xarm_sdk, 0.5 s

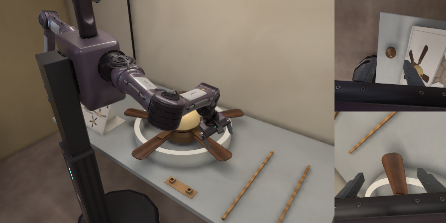R 394 -415 223, 37 -6 -93, -89 25 -38, 110. L -27 565 88, 0 0 -100, 96 26 0, 55. Base. Camera -311 -1025 944, 49 69 -53, 80 -60 -4
right.set_servo_cartesian([394.2, -414.9, 222.8, -157.9, 2.5, -104.5])
right.set_gripper_position(850)
left.set_servo_cartesian([-27.1, 565.5, 88.4, -179.9, 0.1, 105.2])
left.set_gripper_position(422)
base.move(0.0, 0.0, 0.0)

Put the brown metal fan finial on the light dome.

right.set_servo_cartesian([394.2, -415.1, 222.7, -157.9, 2.5, -104.5])
left.set_servo_cartesian([-24.9, 563.9, 54.7, -179.9, 0.1, 105.3])
base.move(0.0, 0.1, 0.0)
